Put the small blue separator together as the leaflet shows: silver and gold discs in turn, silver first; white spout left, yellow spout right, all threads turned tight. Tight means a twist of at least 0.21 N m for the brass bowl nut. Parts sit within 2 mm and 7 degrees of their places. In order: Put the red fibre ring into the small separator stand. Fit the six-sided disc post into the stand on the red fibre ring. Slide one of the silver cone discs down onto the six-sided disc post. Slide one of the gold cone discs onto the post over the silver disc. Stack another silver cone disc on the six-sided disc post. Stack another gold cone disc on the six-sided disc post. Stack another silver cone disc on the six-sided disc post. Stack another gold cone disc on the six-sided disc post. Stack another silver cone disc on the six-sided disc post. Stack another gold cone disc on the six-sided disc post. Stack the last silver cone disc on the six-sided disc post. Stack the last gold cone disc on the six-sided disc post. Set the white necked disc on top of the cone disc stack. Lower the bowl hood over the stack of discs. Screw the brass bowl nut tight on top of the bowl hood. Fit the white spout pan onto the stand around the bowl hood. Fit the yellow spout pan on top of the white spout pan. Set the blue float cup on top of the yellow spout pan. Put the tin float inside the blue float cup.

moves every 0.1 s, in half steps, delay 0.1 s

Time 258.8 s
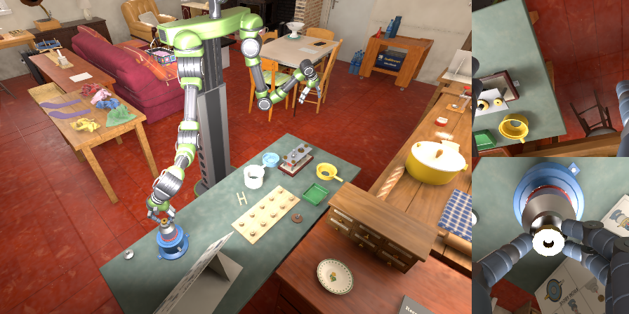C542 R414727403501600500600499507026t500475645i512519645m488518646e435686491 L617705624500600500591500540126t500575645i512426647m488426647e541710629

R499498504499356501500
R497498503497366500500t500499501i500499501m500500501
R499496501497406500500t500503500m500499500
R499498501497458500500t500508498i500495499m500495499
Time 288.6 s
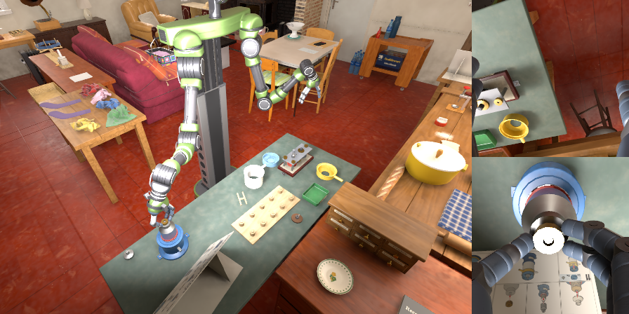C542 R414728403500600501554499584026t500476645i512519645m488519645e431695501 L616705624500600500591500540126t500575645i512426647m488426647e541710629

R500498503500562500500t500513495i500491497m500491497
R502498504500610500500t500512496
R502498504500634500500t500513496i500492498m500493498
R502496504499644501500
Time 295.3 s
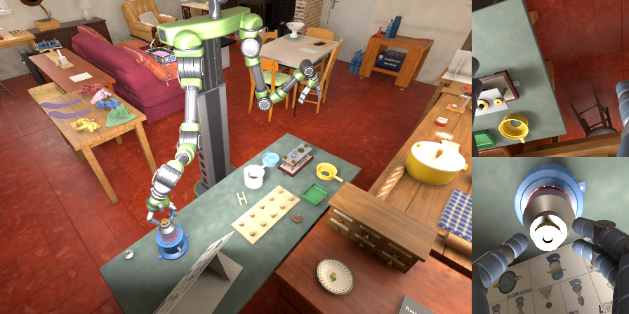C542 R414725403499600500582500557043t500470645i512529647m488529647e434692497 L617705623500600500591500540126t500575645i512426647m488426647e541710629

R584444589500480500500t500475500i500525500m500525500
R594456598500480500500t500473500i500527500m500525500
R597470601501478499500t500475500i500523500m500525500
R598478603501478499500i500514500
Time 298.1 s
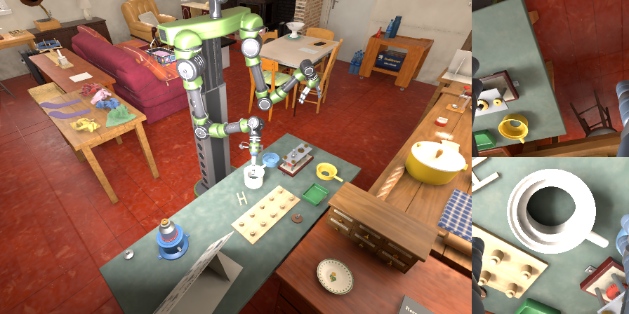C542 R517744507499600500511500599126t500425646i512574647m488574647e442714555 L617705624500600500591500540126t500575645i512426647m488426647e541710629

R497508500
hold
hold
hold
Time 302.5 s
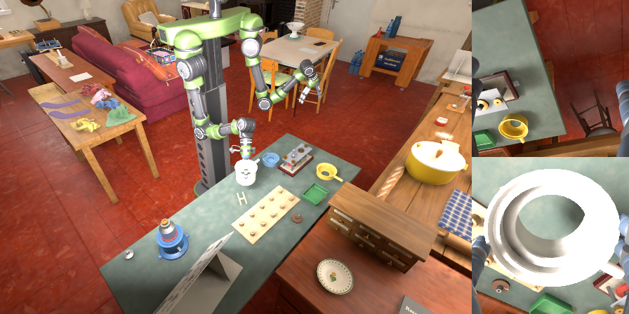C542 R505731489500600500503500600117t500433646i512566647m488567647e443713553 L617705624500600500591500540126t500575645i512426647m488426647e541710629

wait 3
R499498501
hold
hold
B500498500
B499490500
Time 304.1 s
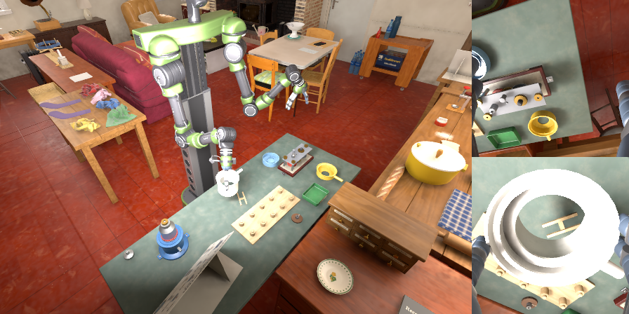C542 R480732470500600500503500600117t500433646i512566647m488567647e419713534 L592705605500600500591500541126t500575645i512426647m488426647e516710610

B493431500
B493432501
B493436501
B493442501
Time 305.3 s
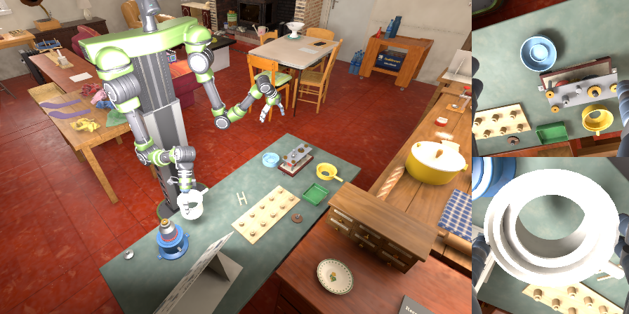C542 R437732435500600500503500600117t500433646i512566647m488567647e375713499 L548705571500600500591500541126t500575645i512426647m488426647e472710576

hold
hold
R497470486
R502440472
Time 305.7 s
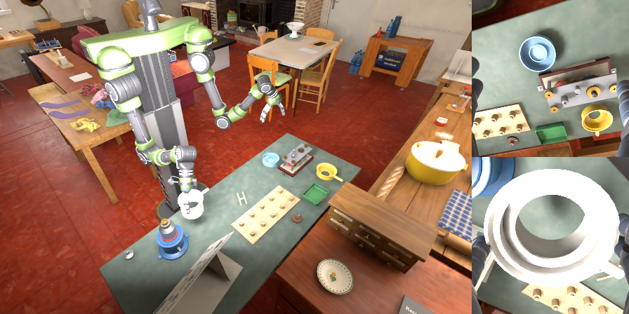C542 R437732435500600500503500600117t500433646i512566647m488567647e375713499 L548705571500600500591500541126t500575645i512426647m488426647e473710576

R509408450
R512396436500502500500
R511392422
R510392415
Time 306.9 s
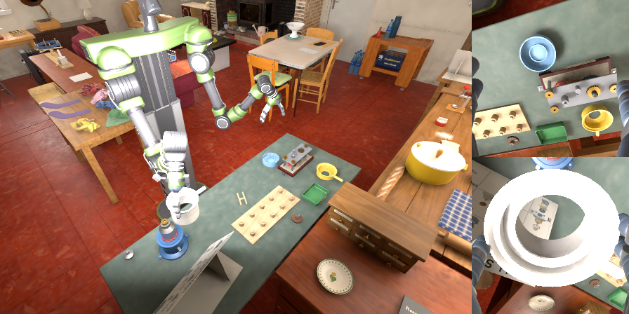C542 R441684395500600500505500600117t500433646i512566647m488567647e406694459 L548705571500600500591500541126t500575645i512426647m488426647e472710576

R462438413
R438472435
R422522477
R418560518
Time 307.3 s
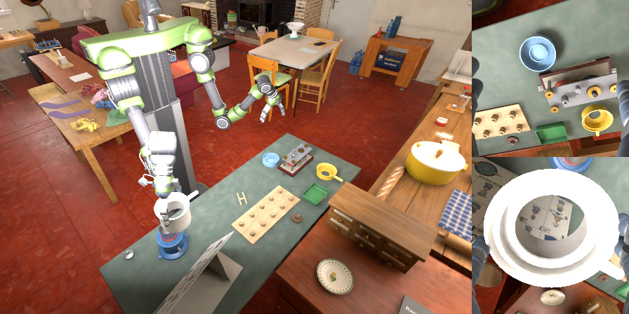C542 R435675381500600501505499600117t500433646i512566647m488566647e407684446 L548705571500600500591500541126t500575645i512426647m488426647e472710576

R424586552499502499500
R430594569
R438596576
R442596577
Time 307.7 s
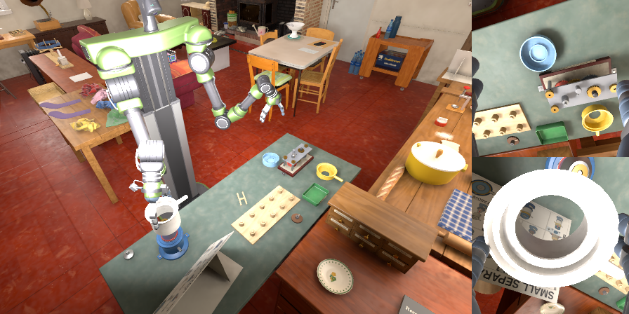C542 R423689389500600500506500600117t500432646i512566647m488566647e397695455 L548705571500600500591500541126t500575645i512426647m488426647e472710576

R447598572
R454598564
R470600543501502501500
R483602523
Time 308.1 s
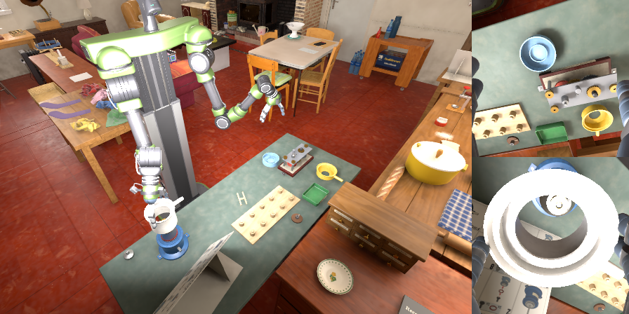C542 R414706400500600500506500600117t500433646i512566647m488566647e386707472 L548705571500600500591500541126t500575645i512426647m488426647e472710576

R494600509
R497596503
R499576501
R499556501
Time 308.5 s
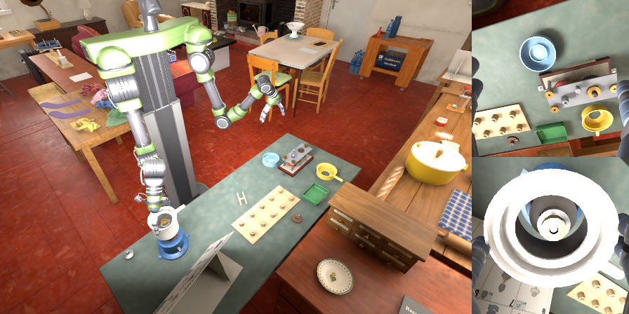C542 R413723402500600501507499600117t500433646i512566647m488566647e380711483 L548705571500600500591500541126t500575645i512426647m488426647e472710576

R499530501
hold
hold
hold
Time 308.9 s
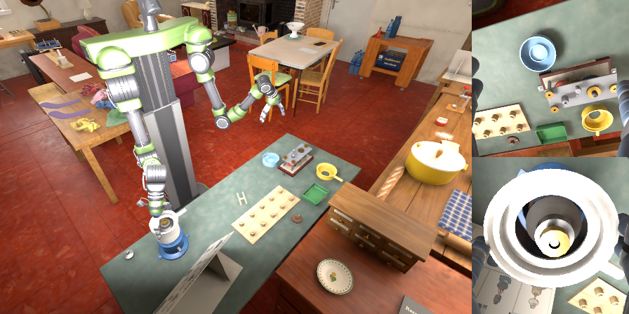C542 R413728402500600501507499600117t500433646i512566647m488566647e378712487 L548705571500600500591500541126t500575645i512426647m488426647e472710576

hold
hold
R499496501
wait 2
R500498503499500499500
R503502506
R503506508
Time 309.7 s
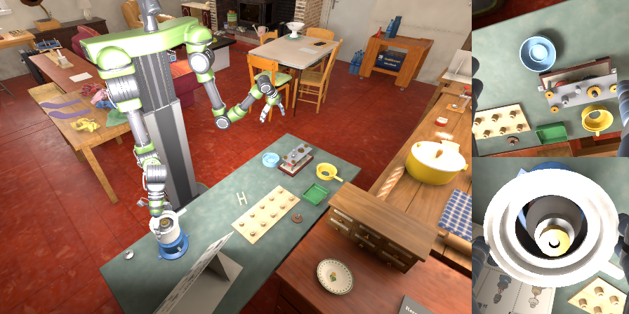C542 R413728402500600500507500600117t500433646i512566647m488566647e378712487 L548705571500600500591500541126t500575645i512426647m488426647e472710576

R502508507499500499500
R500510503
R499510501
R497510500
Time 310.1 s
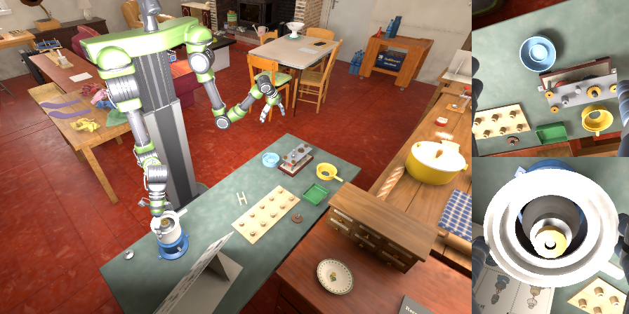C542 R414730403501600499507501600117t500433646i512566647m488566647e377712488 L548705571500600500591500541126t500575645i512426647m488426647e472710576

R497510500
R499510501
R499512501
R499510501
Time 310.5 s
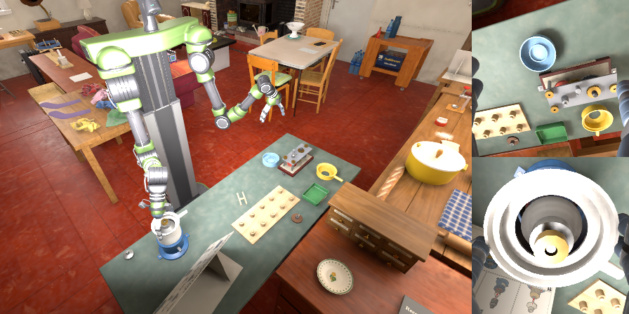C542 R414732402501600500507500600117t500433646i512566647m488566647e377712489 L548705571500600500591500541126t500575645i512426647m488426647e472710576

hold
R499502501
hold
R499500501
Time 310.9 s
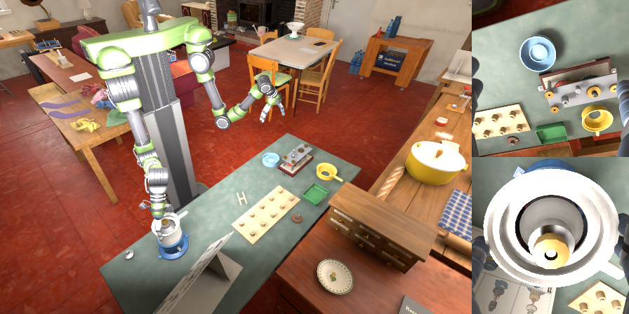C542 R414733403501600499507501600117t500433646i512566647m488566647e377712490 L548705571500600500591500541126t500575645i512426647m488426647e472710576

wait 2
R497500500
R497502500
hold
R499502501t500508502i500492502m500494502
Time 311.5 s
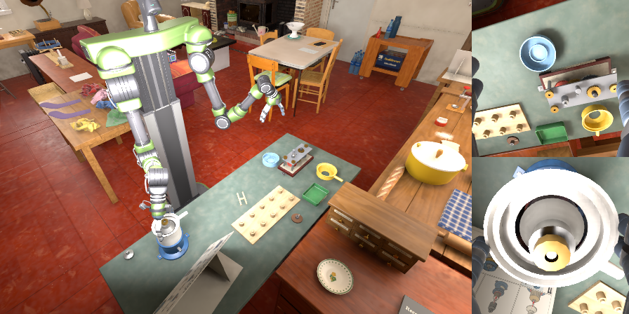C542 R414734402501600499507501600117t500433646i512566647m488566647e377712490 L548705571500600500591500541126t500575645i512426647m488426647e472710576

Rt500503501i500497501m500498501
Rt500499500i500501500m500501500
Rt500498500i500502500m500502500
Rt500497500i500503500m500503500
Rt500496500i500504500m500504500
hold
Rt500498500i500502500m500502500
Rt500499500i500502500m500501500
Rt500499500m500501500
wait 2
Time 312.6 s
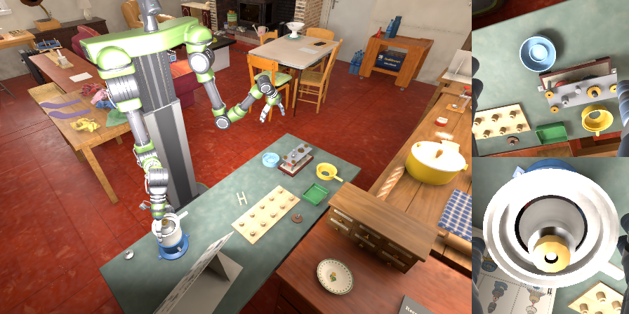C542 R414734402501600499507500600126t500425645i512574647m488573647e377712490 L548705571500600500591500541126t500575645i512426647m488426647e472710576

R490470502501506501500
R480440503501510501500
R453414502500518500500
R427410504500524500500
R400414506500530500500
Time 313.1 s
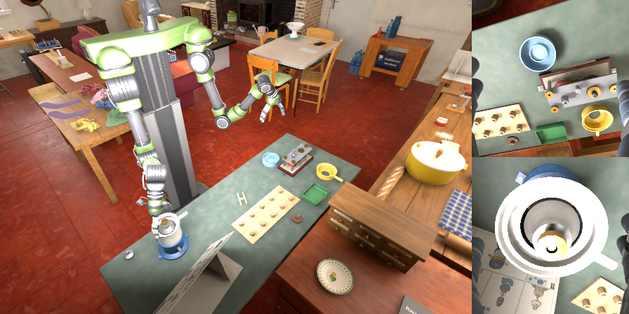C542 R411727403500600500512500599126t500425645i512574647m488573647e378712487 L548705571500600500591500541126t500575645i512426647m488426647e472710576

R386422506501532501500
R380428506501532501500m500501499
R380436506501532501500
R388446506501528501500
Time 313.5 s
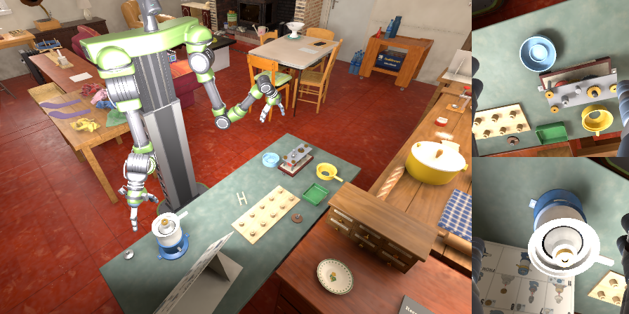C542 R394713403501600500529500596126t500425645i512574647m488573647e376711484 L548705571500600500591500541126t500575645i512426647m488426647e472710576

R405456506501524501500
R438472504
R469486503
R490496502499502501500
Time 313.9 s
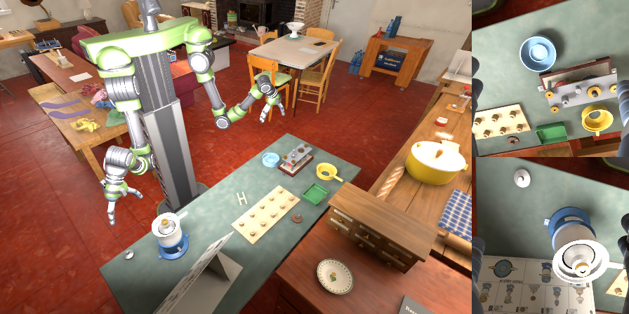C542 R377705404501600500543499590126t500425645i512574647m488574646e374710479 L548705571500600500591500541126t500575645i512426647m488426647e472710576

hold
hold
R499500501500500500500
hold
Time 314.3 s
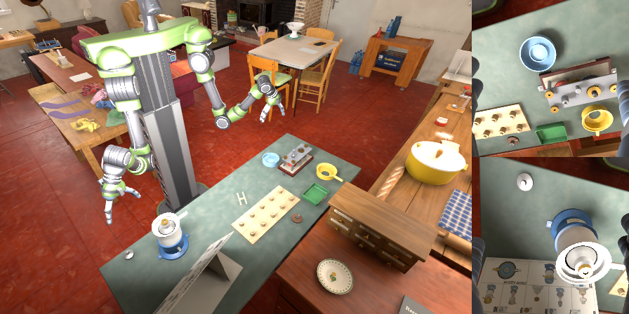C542 R376705404500600500544500590126t500425645i512574647m488574646e373710479 L548705571500600500591500541126t500575645i512426647m488426647e472710576

hold
R499500501
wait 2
B503502500
B513507500
B528513500
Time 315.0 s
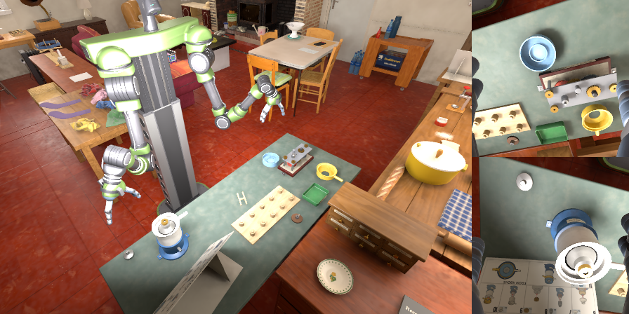C542 R377705404500600500544500590126t500425645i512574647m488574646e374710479 L548704571500600500591500541126t500575645i512426647m488426647e473710576

B540518500
B547521499
B549521499
B545520499
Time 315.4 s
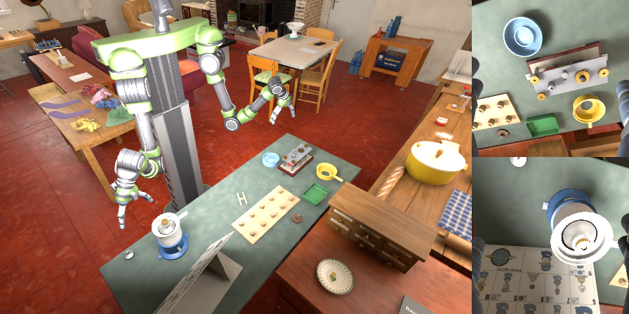C542 R391705398500600500544500590126t500425645i512574647m488574646e388710474 L563705565500600500591500541126t500575645i512426647m488426647e488710570

B535515500
B521509500
hold
hold
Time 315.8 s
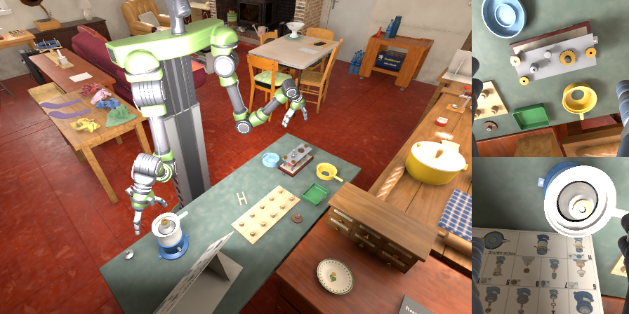C542 R408705392499600500544500590126t500425645i512574647m488574646e404711467 L580705558500600500591500541126t500575645i512426647m488426647e503710563

hold
hold
hold
hold
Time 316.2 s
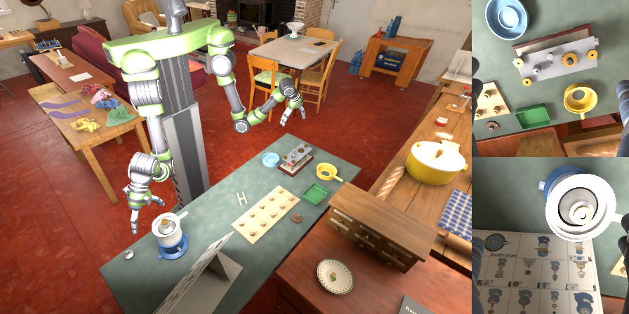C542 R405705392500600500544500590126t500425645i512574647m488574646e403710467 L577704559500600500591500541126t500575645i512426647m488426647e503710564

hold
hold
hold
hold
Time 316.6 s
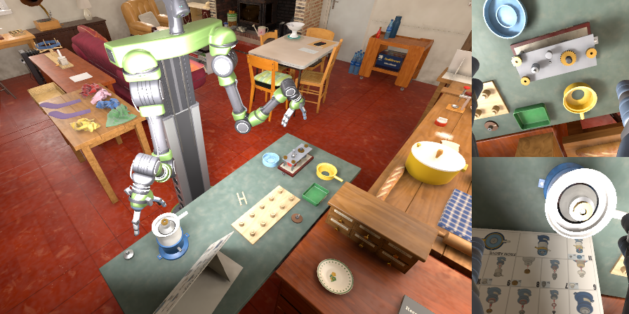C542 R407705392500600500544500590126t500425645i512574647m488574646e404710467 L579705558500600500591500541126t500575645i512426647m488426647e503710563

hold
hold
L525518483500498500500
L552536464500496500500
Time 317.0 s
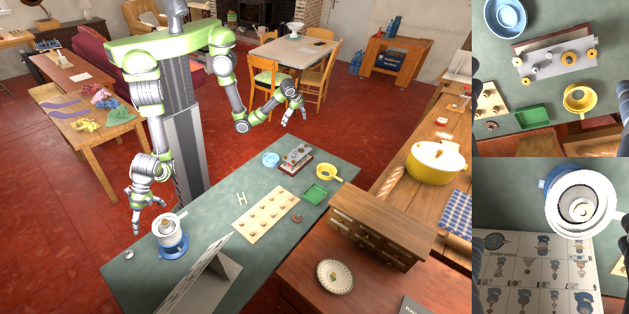C542 R406705392500600500544500590126t500425645i512574647m488574646e404710467 L578705558500600500591500541126t500575645i512426647m488426647e503710563

L578554445500494500500
L591564435500494500500
L595570430500492500500
L595572430499492499500
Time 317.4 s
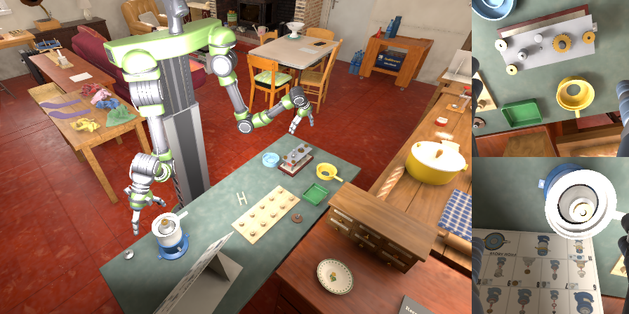C542 R406705392500600500544500590126t500425645i512574647m488574646e404710467 L589712551499600500590500543126t500575645i512426647m488426647e507709561

L594574432500492497500
L592576433500494497500
L591580435500492497500
L591584435499492499500
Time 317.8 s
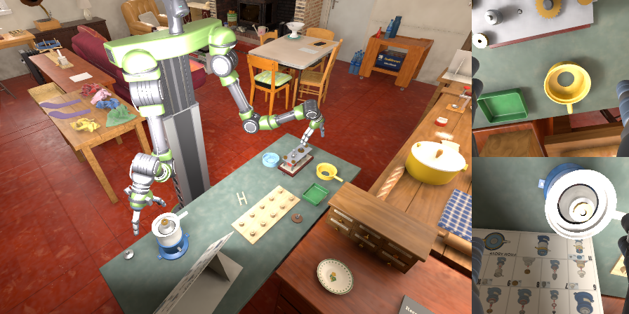C542 R406705392500600500544500590126t500425645i512574647m488574646e404710467 L605725539499600501588500547126t500575645i512426647m488426647e516705556

L588588438499492499500
L584592439499492499500
L575600445
L564606454500494497500
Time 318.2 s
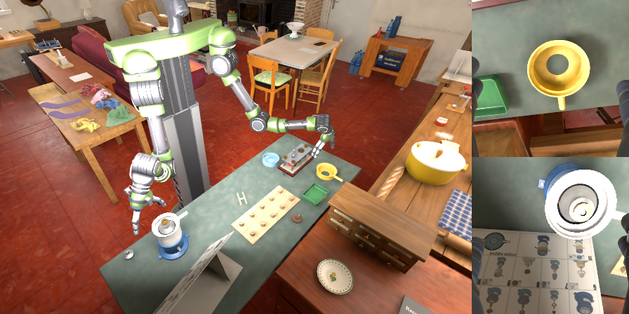C542 R406705392500600500544500590126t500425645i512574647m488574646e404710467 L622742527499600500586501552126t500575645i512426647m488426647e526699550

L543602470500494497500
L522586483499494499500
L508556494
hold
